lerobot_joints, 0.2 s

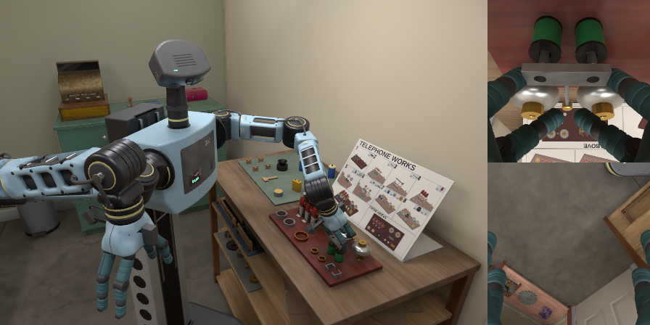R joints 61 125 -39 121 119 -103 -83, 250 -460 311, -1 1 -100, 0 100 1, 112, tips 19 -66 131, 19 66 131, -19 66 131, -19 -66 131. L joints 90 18 -103 86 -116 89 -154, 553 106 89, 34 34 -88, -71 71 0, 58, tips 19 35 131, 19 -39 131, -19 -12 126, -19 13 126. Torso joints 693. Base. Camera 597 -796 735, -35 84 -41, 92 38 -1
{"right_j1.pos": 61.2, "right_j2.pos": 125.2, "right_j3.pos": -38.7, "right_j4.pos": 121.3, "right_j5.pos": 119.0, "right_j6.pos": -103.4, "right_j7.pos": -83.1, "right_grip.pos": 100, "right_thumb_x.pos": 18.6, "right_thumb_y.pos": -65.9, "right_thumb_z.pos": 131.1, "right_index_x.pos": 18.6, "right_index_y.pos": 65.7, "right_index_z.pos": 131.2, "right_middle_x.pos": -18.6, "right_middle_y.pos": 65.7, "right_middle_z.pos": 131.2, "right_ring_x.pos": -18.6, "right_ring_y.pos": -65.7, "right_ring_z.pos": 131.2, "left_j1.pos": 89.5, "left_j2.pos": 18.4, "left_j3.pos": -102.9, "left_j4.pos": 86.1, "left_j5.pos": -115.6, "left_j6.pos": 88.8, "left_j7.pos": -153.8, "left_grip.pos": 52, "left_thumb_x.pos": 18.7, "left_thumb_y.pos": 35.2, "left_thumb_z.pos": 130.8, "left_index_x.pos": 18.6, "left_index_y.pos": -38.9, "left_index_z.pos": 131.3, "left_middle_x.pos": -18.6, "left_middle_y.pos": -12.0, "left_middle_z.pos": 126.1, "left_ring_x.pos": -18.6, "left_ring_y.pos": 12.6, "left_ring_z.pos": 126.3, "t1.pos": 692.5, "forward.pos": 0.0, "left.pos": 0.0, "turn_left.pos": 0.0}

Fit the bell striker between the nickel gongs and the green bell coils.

{"right_j1.pos": 61.2, "right_j2.pos": 125.2, "right_j3.pos": -38.7, "right_j4.pos": 121.3, "right_j5.pos": 119.0, "right_j6.pos": -103.4, "right_j7.pos": -83.1, "right_grip.pos": 100, "right_thumb_x.pos": 18.6, "right_thumb_y.pos": -65.8, "right_thumb_z.pos": 131.2, "right_index_x.pos": 18.6, "right_index_y.pos": 65.7, "right_index_z.pos": 131.2, "right_middle_x.pos": -18.6, "right_middle_y.pos": 65.7, "right_middle_z.pos": 131.2, "right_ring_x.pos": -18.6, "right_ring_y.pos": -65.7, "right_ring_z.pos": 131.2, "left_j1.pos": 89.6, "left_j2.pos": 18.2, "left_j3.pos": -103.7, "left_j4.pos": 86.9, "left_j5.pos": -117.0, "left_j6.pos": 88.9, "left_j7.pos": -152.7, "left_grip.pos": 39, "left_thumb_x.pos": 18.7, "left_thumb_y.pos": 26.2, "left_thumb_z.pos": 129.8, "left_index_x.pos": 18.6, "left_index_y.pos": -22.4, "left_index_z.pos": 129.3, "left_middle_x.pos": -18.6, "left_middle_y.pos": -22.9, "left_middle_z.pos": 129.2, "left_ring_x.pos": -18.6, "left_ring_y.pos": 22.9, "left_ring_z.pos": 129.5, "t1.pos": 692.5, "forward.pos": 0.0, "left.pos": 0.0, "turn_left.pos": 0.0}
